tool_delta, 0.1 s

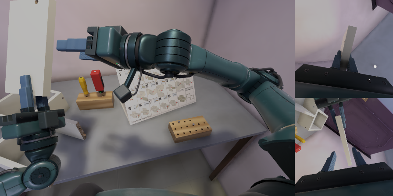R -156 124 290, -96 9 27, -26 -65 -71, 50. L -271 188 267, -16 -70 69, -26 -65 -72, 18. Base. Head -22 42. Camera 581, 0 67 74, 100 0 0

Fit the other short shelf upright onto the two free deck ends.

R500501506500500500500 L500501501499500500483 B500500500
